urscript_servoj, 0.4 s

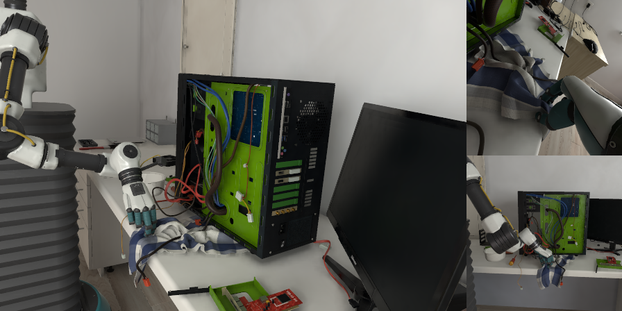R joints -20 34 99 -7 -78 107, 278 -516 757, 10 -2 -99, -1 -100 2, 8, tips 15 32 125, 24 53 125, 6 59 125, -10 41 66, -22 39 60. Torso joints 383. Camera -17 -1414 1188, 52 83 -21, 85 -52 6
servoj([-0.3560, 0.5948, 1.7223, -0.1290, -1.3571, 1.8631])
rq_move(233)
set_thumb([0.015, 0.032, 0.125])
set_index([0.024, 0.053, 0.125])
set_middle([0.006, 0.059, 0.125])
set_ring([-0.010, 0.041, 0.066])
set_little([-0.022, 0.039, 0.060])
set_torso([0.383])

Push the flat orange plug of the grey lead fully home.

servoj([-0.3570, 0.5948, 1.7192, -0.1275, -1.3528, 1.8641])
rq_move(255)
set_thumb([0.015, 0.040, 0.125])
set_index([0.023, 0.047, 0.125])
set_middle([0.006, 0.051, 0.125])
set_ring([-0.010, 0.041, 0.065])
set_little([-0.021, 0.039, 0.059])
